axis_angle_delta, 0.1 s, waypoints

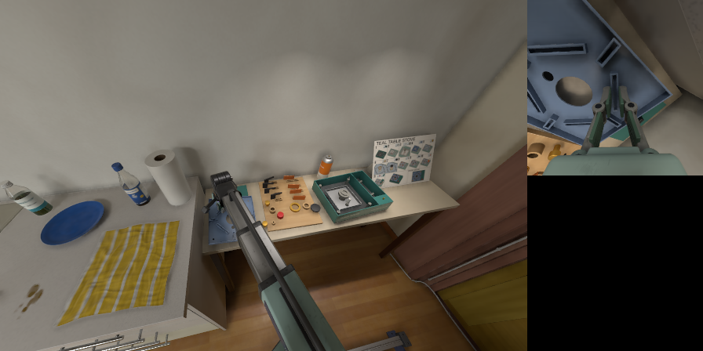R 199 744 64, -5 20 -98, -24 95 21, 11. Base. Camera 10 231 789, 48 53 -70, 74 -67 0

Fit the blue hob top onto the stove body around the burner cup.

position: -0.7 -2.5 6.2; rotation: 0.94 0.28 0.20 16.9; gripper: 0.0
base: -0.1 0.0 0.0
